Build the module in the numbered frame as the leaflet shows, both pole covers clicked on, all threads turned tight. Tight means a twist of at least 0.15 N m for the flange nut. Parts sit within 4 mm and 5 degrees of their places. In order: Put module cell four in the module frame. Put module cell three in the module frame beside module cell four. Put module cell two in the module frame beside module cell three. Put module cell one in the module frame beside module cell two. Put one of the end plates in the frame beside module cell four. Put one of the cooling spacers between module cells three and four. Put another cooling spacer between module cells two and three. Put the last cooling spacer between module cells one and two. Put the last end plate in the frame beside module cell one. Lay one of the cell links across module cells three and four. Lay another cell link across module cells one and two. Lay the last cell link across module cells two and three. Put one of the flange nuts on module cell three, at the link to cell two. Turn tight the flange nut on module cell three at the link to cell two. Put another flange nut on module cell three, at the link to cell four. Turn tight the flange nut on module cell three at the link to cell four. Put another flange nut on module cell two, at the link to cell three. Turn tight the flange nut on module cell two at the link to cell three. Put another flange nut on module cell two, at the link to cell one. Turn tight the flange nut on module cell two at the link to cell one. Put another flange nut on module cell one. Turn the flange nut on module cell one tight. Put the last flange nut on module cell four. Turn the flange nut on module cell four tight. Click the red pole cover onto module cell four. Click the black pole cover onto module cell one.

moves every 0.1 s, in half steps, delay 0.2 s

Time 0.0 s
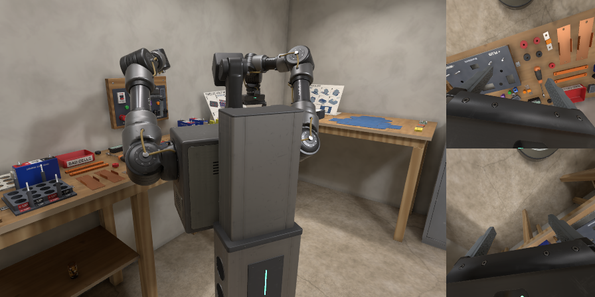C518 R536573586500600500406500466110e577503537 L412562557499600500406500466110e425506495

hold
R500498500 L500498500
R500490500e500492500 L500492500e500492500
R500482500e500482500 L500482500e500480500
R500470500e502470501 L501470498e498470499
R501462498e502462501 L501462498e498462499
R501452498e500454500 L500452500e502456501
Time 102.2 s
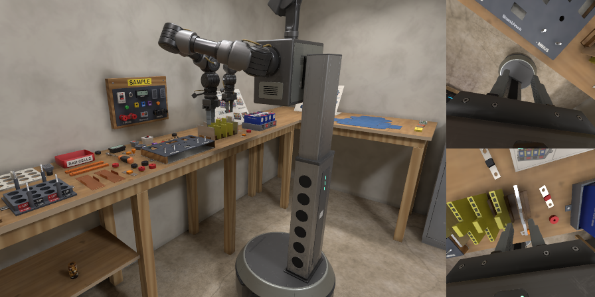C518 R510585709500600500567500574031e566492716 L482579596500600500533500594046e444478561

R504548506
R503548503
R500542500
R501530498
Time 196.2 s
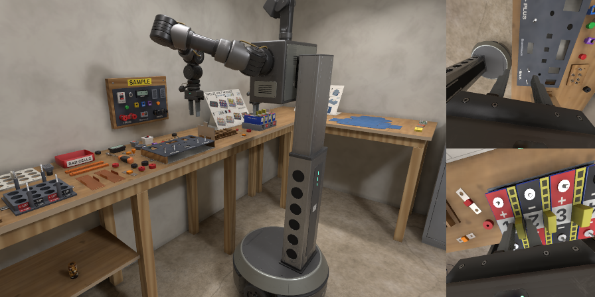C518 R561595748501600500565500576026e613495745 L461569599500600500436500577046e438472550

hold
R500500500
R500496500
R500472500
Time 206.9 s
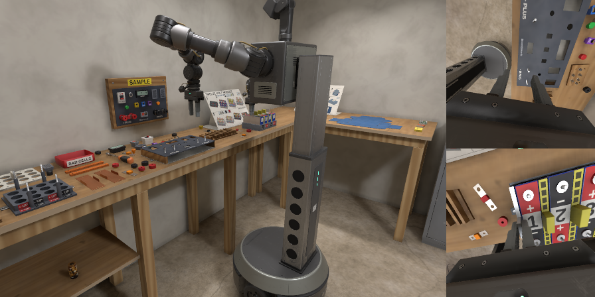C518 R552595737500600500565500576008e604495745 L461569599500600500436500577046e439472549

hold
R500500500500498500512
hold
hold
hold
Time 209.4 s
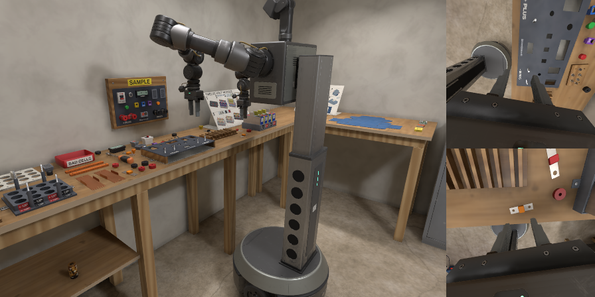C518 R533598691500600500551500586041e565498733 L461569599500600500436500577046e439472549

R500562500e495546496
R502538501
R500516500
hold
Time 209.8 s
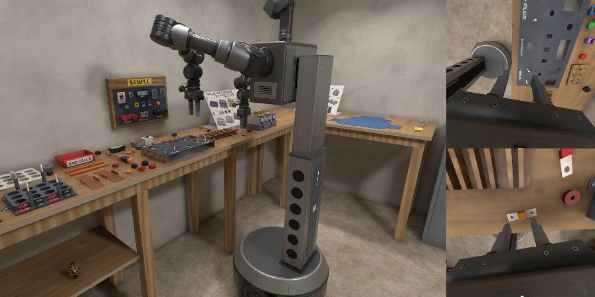C518 R533609691500600500551500586041e564508732 L461569599500600500436500577046e439472549

hold
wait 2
R502518501
R506536502
R506548502
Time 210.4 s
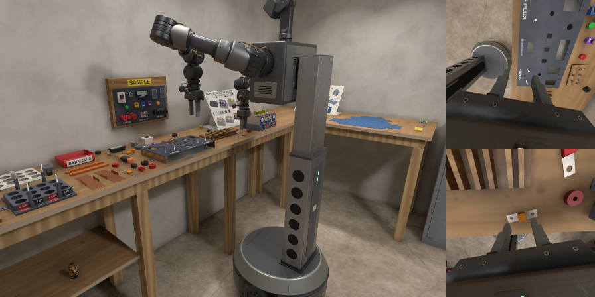C518 R533609691500600500551500586041e564509732 L461569599500600500436500577046e439472549

R503546503
R500538500
R500528500
hold
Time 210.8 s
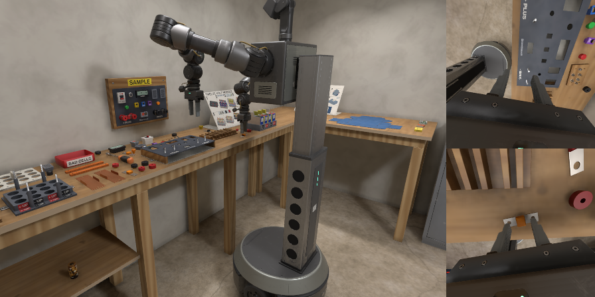C518 R534618691500600500551500586041e565516732 L461569599500600500436500577046e439472549

hold
R502500501
R502500501500500500460
hold
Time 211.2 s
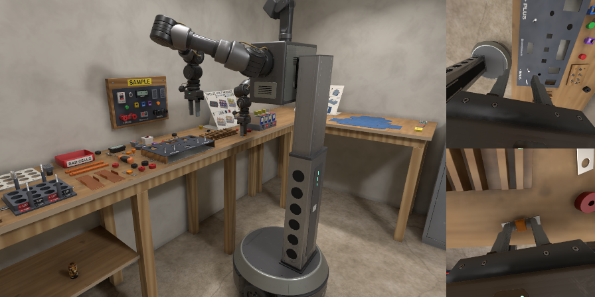C518 R534620691500600500551500586041e565517732 L461569599500600500436500577046e439472549

hold
hold
hold
hold
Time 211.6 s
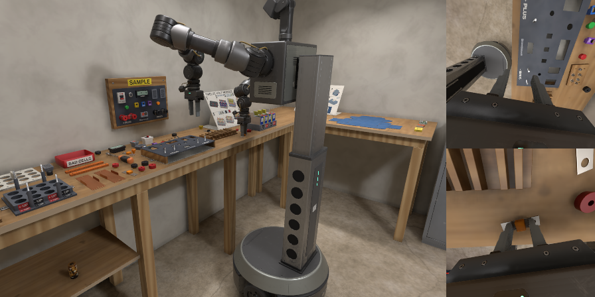C518 R534620691500600500551500586020e565517732 L461569599500600500436500577046e439472549

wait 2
R500476500
R500450500
R498422499e501436509
R499408502e501422507
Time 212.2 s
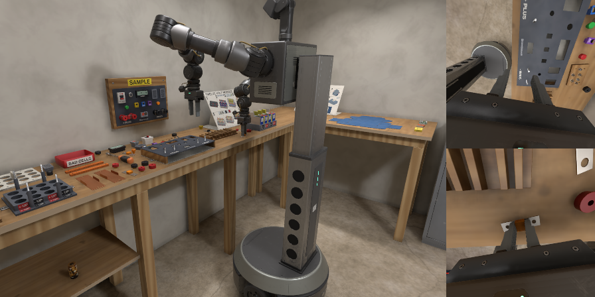C518 R534618691500600500551500586019e565514732 L461569599500600500436500577046e439472549

R500394517500502500500
R502386539
R502402572500504500500
R503424600498504499500
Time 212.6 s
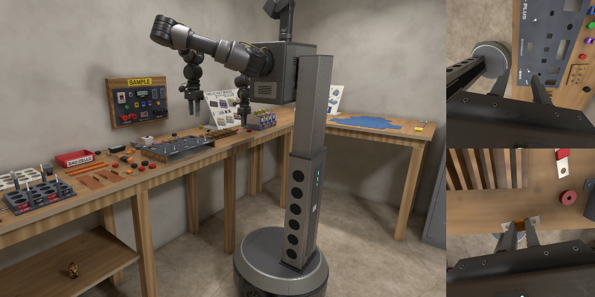C518 R534600693500600500552500586019e569498735 L461569599500600500436500577046e439472549

R501456621498506499500
R501476632500506500500
R500490634503506499500e552486514
R503492633
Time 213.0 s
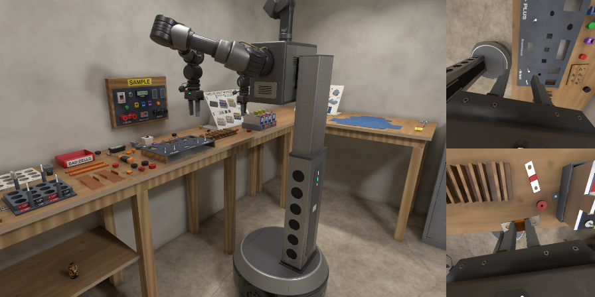C518 R534586716500600499555501584019e583490740 L461569599500600500436500577046e439472549

R506490631502506501500
R513490630500506500500
R525490631502506501500
R539492628502506501500
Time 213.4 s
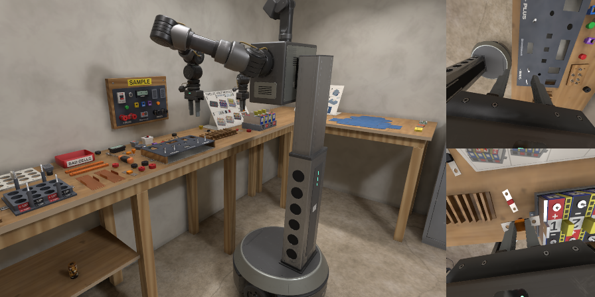C518 R535585738500600500557500582019e591489742 L461569599500600500436500577046e439472549

R558492618502506501500
R576490606500506500500e549492507
R597490586500506500500
R608492569503506499500
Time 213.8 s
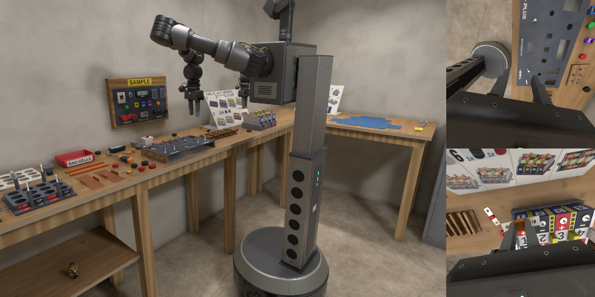C518 R543583762500600499560501580019e598489743 L461569599500600500436500577046e439472549

R607504556503506499500
R594514546e565522504
R560532528500504500500e537532504
R523540512e514532503
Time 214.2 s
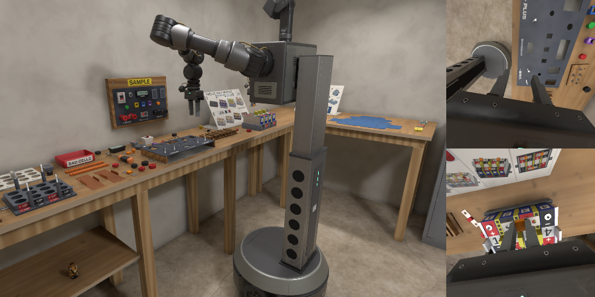C518 R565583776500600500564500577019e612490744 L461569599500600500436500577046e439472549

R502532501
R498514499
hold
hold
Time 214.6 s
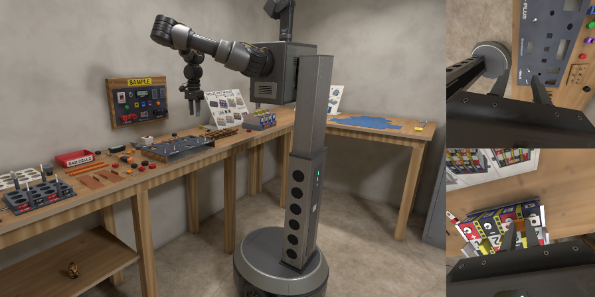C518 R568589778500600500564500576019e614494745 L461569599500600500436500577046e439472549

hold
hold
hold
hold
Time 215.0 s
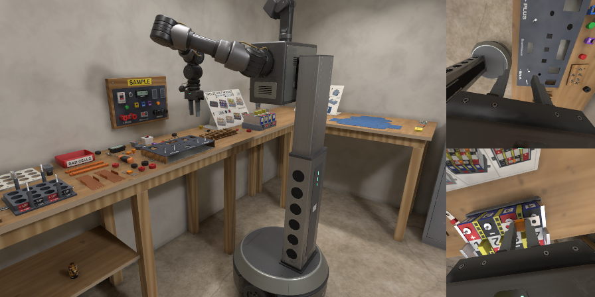C518 R568589777500600500565500576019e614495745 L461569599500600500436500577046e439472549

hold
R500504500500502500500
R502512501500504500500
R501516503
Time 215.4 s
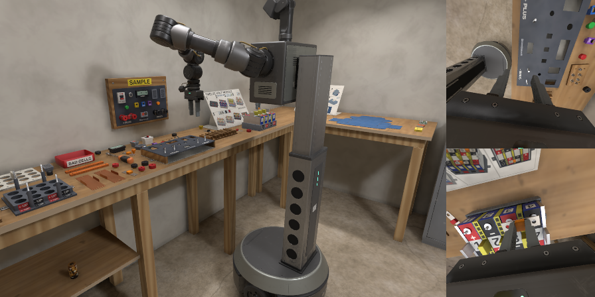C518 R568589777500600500565500576019e614495745 L461569599500600500436500577046e439472549

R499518502
R498516499
R501516498
R501510498
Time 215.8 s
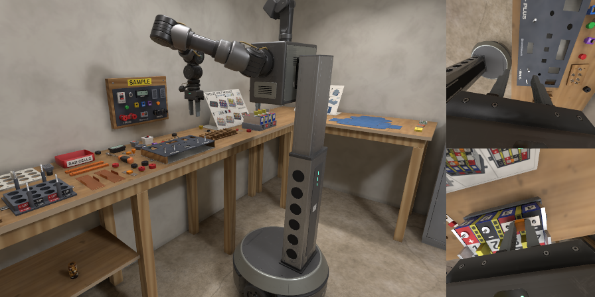C518 R568593778500600500566500575019e613497745 L461569599500600500436500577046e439472549

hold
hold
R500502500500500500510
R500502500500500500508
hold
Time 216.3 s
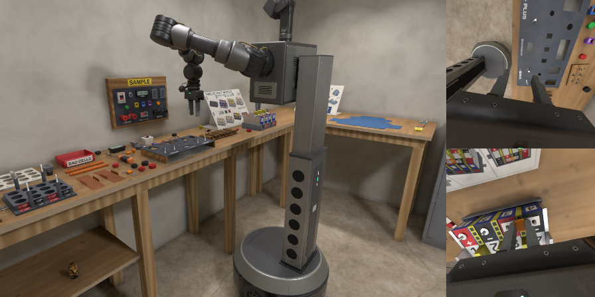C518 R568594778500600500566500575019e613497745 L461569599500600500436500577046e439472549

hold
hold
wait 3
R500482500 L480510479500498500500
R500464500 L459520458500494500500
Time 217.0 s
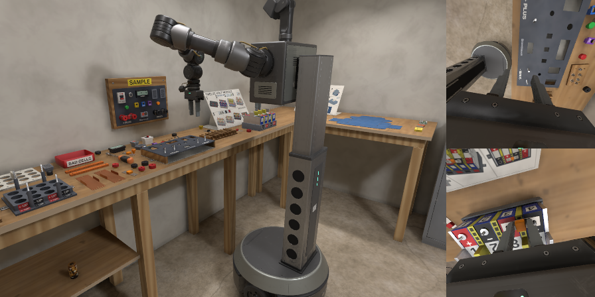C518 R568594778500600500566500575027e613497745 L461569599500600500436500577046e439472549

R500442500 L433532430500490500500
R500434496 L418538415500488500500
R499438497 L409544405500486500500e509544392
R500452500 L406546402500486500497e515546392
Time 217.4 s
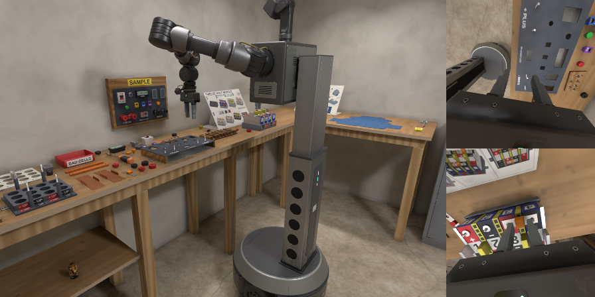C518 R568585778500600500566500575027e615493745 L450574588500600500432500573046e438479535

R502474501 L403546403499486502500e519558393
L403546403499486502500e522558408
R500500500 L402546401499486502500e523548427
L401544402499486502500e520538444
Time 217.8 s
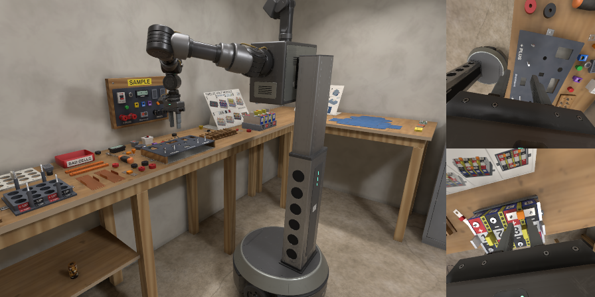C518 R568579778500600500566500575027e616490744 L434582572501600500426500567043e441489515

L401546402499486502500e517540451
L403546403499486502500
L403546403499486502500
L400546404499486502500
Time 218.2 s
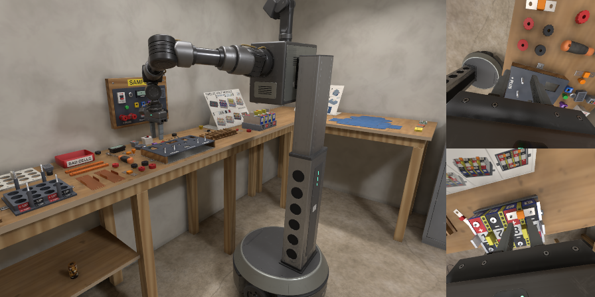C518 R568578778500600500566500575027e616489744 L414592550501600500419501559043e445497506

Re501500498 L407548409501486503500e494536510
L417550422501488503500e490544520
L445558448499492502500e487542527
L472556478
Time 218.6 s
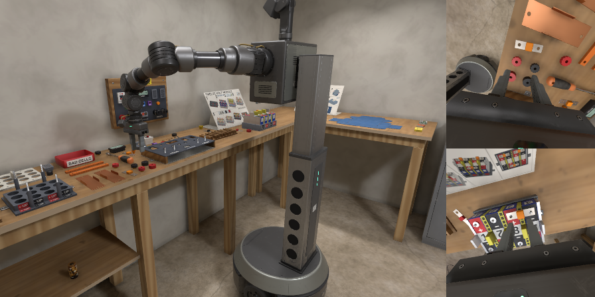C518 R568579778500600500566500575027e616489744 L396601532501600500414501552043e444503507

L492540499
hold
hold
hold
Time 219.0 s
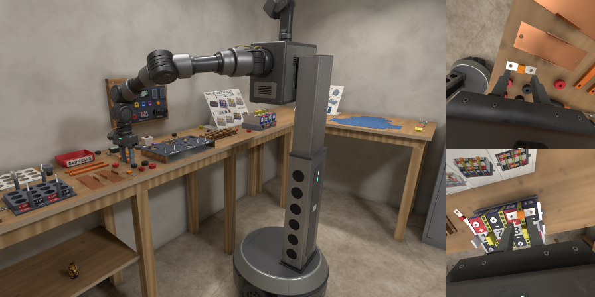C518 R568579778500600500566500575027e615489744 L393609529500600500414501550043e442507511

L500500500
hold
hold
hold
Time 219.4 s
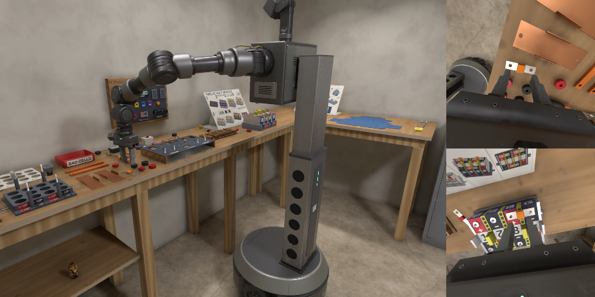C518 R568579778500600500566500575027e615489744 L393609530500600500414500550043e442507511

hold
L500518500
L499536502
L500548500
L499546502502500501500
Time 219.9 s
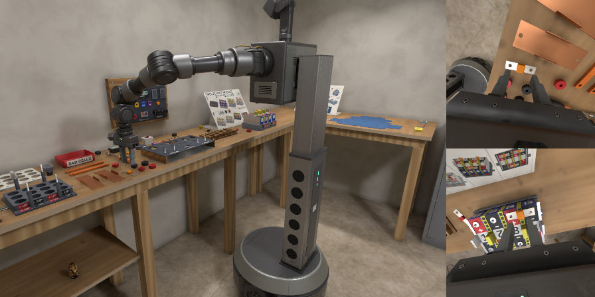C518 R568579778500600500566500575027e615489744 L393612530500600500414500550043e442509512

L500538500
L500526500
L501512498
L500504500
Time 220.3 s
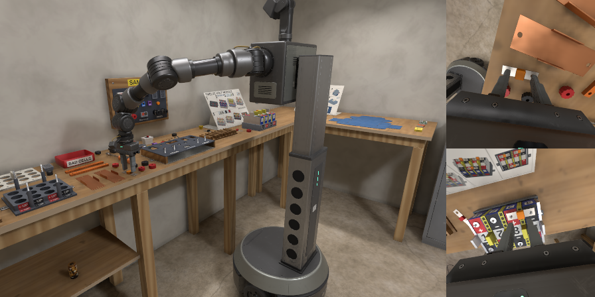C518 R568579778500600500566500575027e615489744 L393619530500600500414500550043e441513514

hold
hold
L500500500500500500460
L500500500500500500460
L502500501500500500460
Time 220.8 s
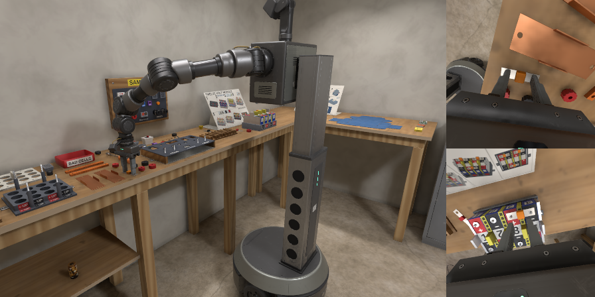C518 R568579778500600500566500575027e615489744 L393620530500600500414500550043e441514515

L502500501500500500471
hold
hold
hold
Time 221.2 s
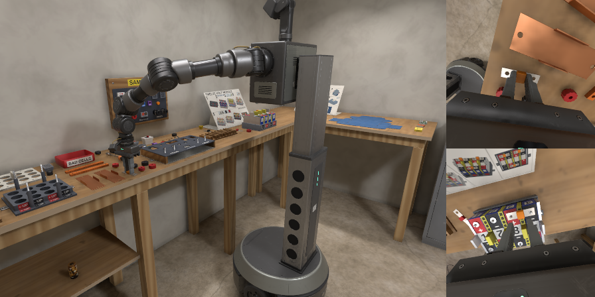C518 R568579778500600500566500575027e615489744 L393620530500600500414500550019e441514514

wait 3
L500472500
L500442500
L508406507
L522390520
L545394544
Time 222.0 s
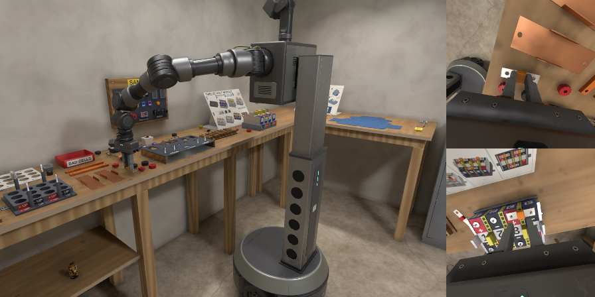C518 R568579778500600500566500575027e615489744 L393608531499600501414499550019e442509510

Re500502500 L568412568e516460470
L584438585e510470485
L590456592499498497500
L593466591
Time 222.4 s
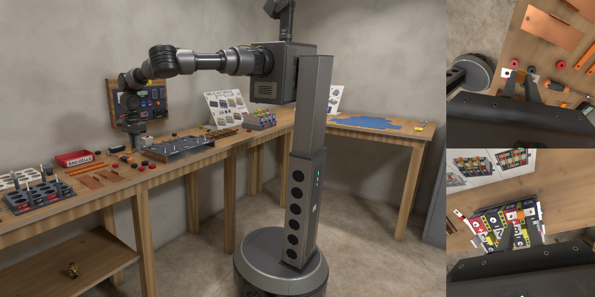C518 R568579778500600500566500575027e615489744 L406592544499600500414499550019e446501503

L590470588
L576476573
L556482555
L532490532
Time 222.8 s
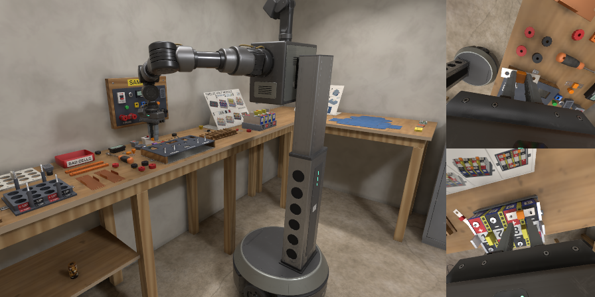C518 R568579778500600500566500575027e615489744 L420587558499600500413499550019e444499506

hold
hold
hold
hold
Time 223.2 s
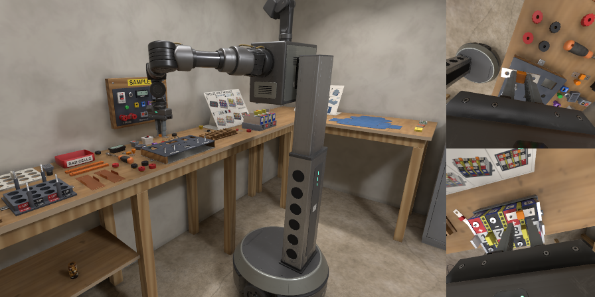C518 R568579778500600500566500575027e615489744 L424586562500600500413500550019e443498508

B500500497
B500500490
B500500478
R502500501 L501500503 B500500465
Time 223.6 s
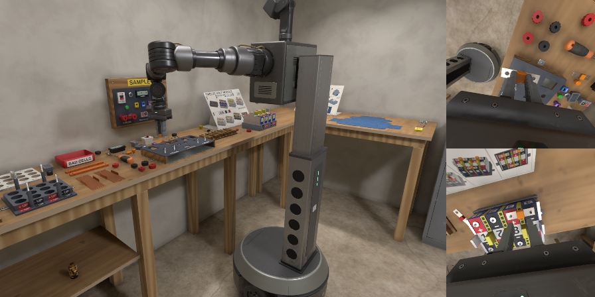C518 R570579778500600500567500575027e617489744 L424586563500600500414500550019e443498509

R506502502 B500500454
R506502502 L502498505 B500500444
B500500435
R503500499 B500500428
